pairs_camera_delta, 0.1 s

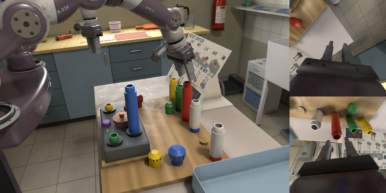R 156 -83 829, 36 71 60, -55 -36 76, 43. L -242 -220 1081, 6 88 46, -79 -24 56, 30. Base. Camera 538, -7 -89 -46

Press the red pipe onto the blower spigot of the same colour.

R: position x=+1 y=+0 z=+1 rotation rx=+0.3 ry=+0.2 rz=-0.5 | L: position x=-1 y=+0 z=+0
